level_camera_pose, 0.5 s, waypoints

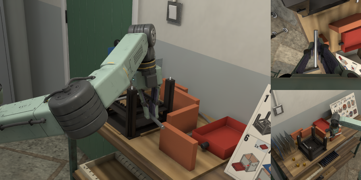R 65 449 887, 15 99 -4, 93 -13 34, 11. Base. Camera 600, 1 39 92, 100 -4 0
R516612472515599496593487534011 B500500500

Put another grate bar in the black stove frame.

R520608492526596490597474501000
